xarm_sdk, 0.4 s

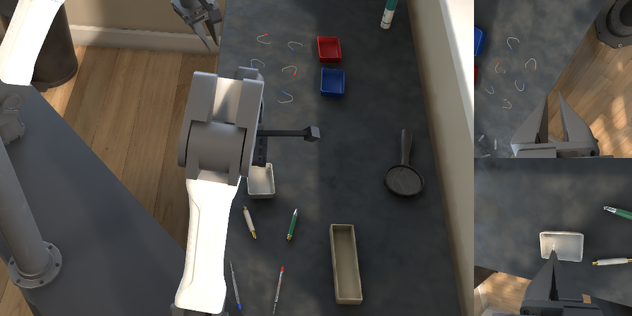R 420 -64 61, 19 14 -97, -69 -69 -23, 0. L 514 211 142, 16 -16 -97, -97 17 -18, 18. Camera -142 -572 1015, 43 45 -78, 75 -66 4
right.set_servo_cartesian([419.7, -64.1, 61.4, -166.7, -2.1, -45.6])
right.set_gripper_position(0)
left.set_servo_cartesian([514.0, 210.8, 142.2, -169.3, -7.6, -101.5])
left.set_gripper_position(200)

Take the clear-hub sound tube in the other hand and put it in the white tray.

right.set_servo_cartesian([412.0, -54.9, 35.8, -161.4, -4.4, -31.5])
left.set_servo_cartesian([514.1, 210.7, 142.2, -169.4, -7.7, -101.4])
